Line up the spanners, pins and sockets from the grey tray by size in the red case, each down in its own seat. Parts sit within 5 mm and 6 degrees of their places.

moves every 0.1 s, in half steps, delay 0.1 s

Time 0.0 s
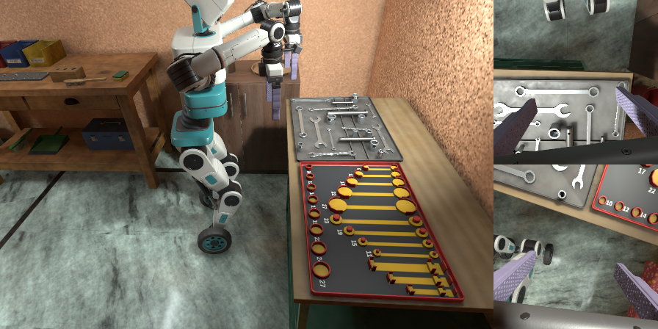C538 R516633496500600500509500400128e451583461 L542638588500600500491500600128e512587655

hold
B500500498
B500500494
B500500487
B500500480
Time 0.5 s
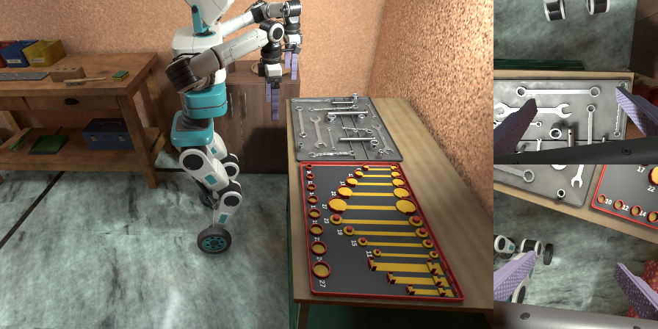C538 R515633495500600500508500400128e450583461 L542638587500600500492500600128e513587654

B500500474
R499500498 L499500498 B500500468
B500500462
B500500457
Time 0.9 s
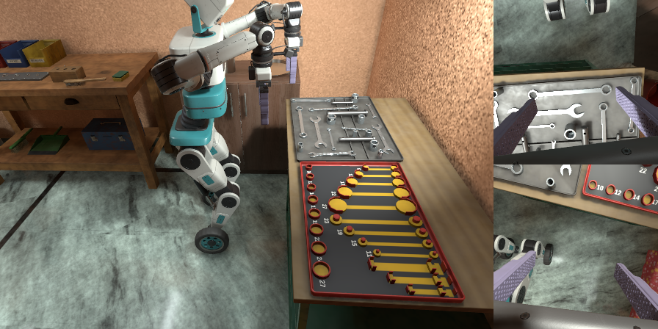C538 R506633488500600500499500400128e440583460 L541638577500600500501500600128e517587648

B500500451
R498500501 B500500446
L499500498 B500500441
B500500437
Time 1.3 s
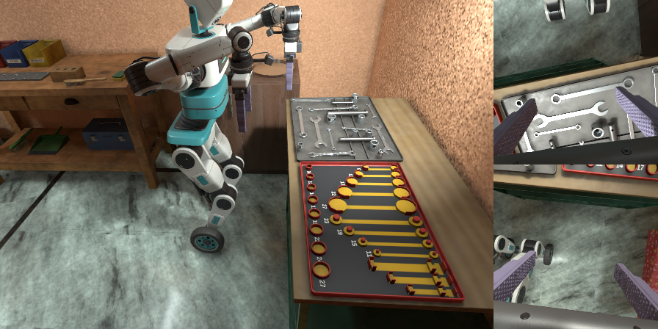C538 R489633478500600500484500401128e421583460 L538638560500600500516500599128e525587635

R499500498 B500500432
B500500428
B500500425
B500500423
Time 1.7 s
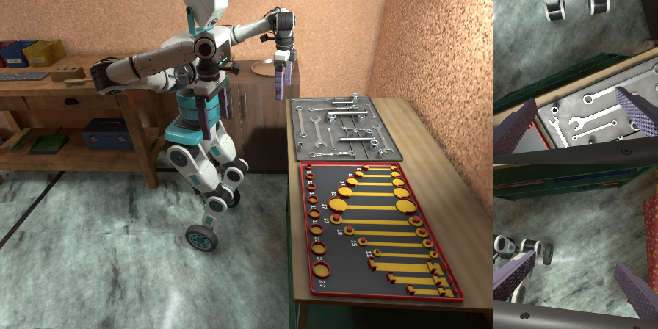C538 R464633468500600500463500407128e394583465 L529638538500600500537500593128e531587614

B500500421
B500500419
R498500501 B500500417
B500500416
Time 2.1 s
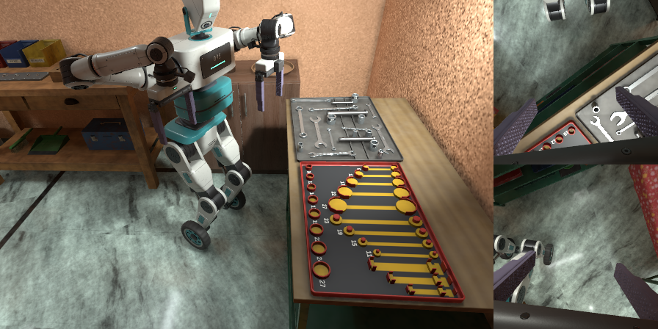C538 R433633464500600500442500419128e365583478 L513638517500600500558500581128e534587590

B500500416
B500500416
B500500417
B500500418
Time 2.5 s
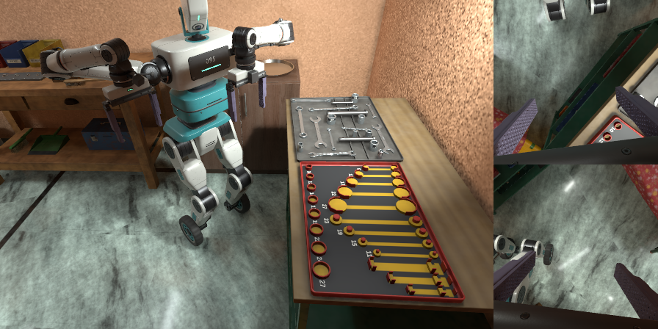C538 R400633468500600500423500436128e338584499 L491638498500600500577500564128e530587564

B500500419
B500500421
B500500424
B500500427
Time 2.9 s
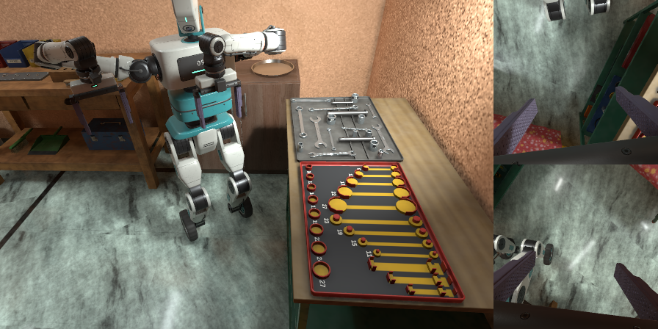C538 R371633480500600500410500457128e318584525 L467638487500600500590500543128e521587541

B500500431
B500500435
R502500499 B500500439
B500500443
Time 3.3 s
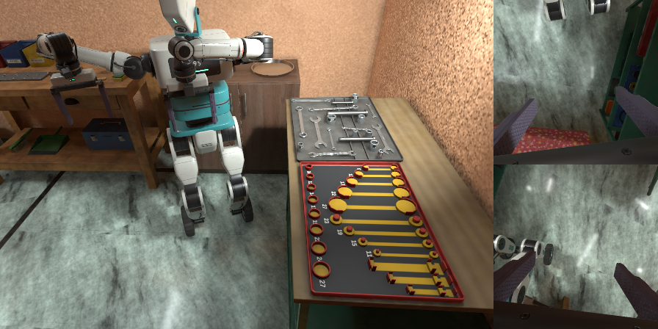C538 R352633493500600500403500474128e306584551 L447638482500600500597500526128e508587523

B500500448
B500500454
B500500460
L502500499 B500500466
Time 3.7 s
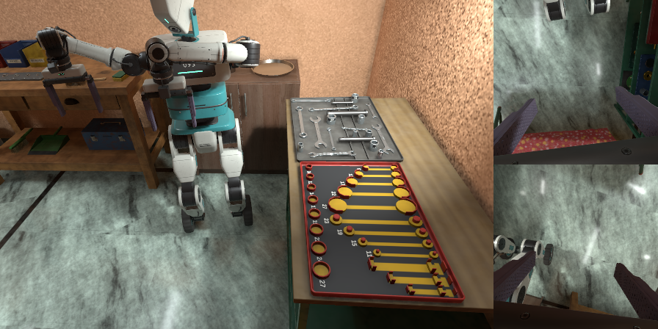C538 R336633509500600500400500492128e302583571 L427638481500600500600500508128e496587512

B500500471
B500500477
R502500499 B500500484
R501500497 L502500499 B500500491
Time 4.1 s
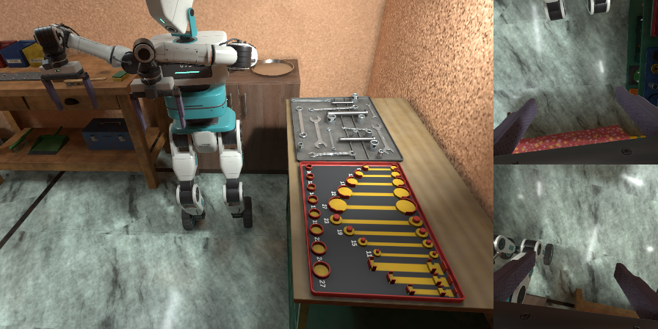C538 R329633517500600500400500500128e300583583 L419638482500600500600500500128e488587506

B501500497
B506500504
B516500513
B528501522
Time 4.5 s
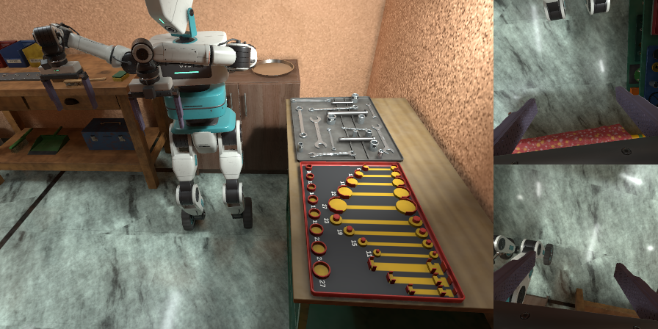C538 R329633515500600500400500500128e301583584 L419638481500600500600500500128e488587505

R502502495 B539501530
L503502497 B548501537
R501500497 B555502542
R501500497 B560503547
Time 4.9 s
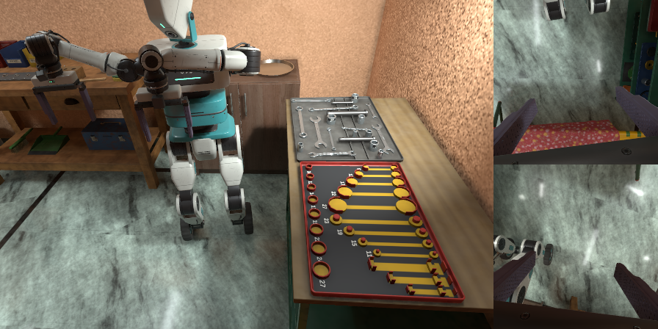C538 R338633487500600500400500490128e302583557 L430638462500600500600500510128e496587494

B563503550
B565503551
B565503551
B563503549
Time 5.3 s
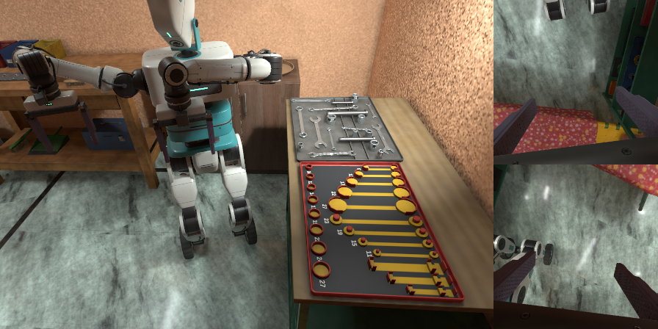C538 R354633451500600500403500477128e311582510 L449638438500600500597500523128e511587477

B559503546
B553502541
B545501536
B536501529
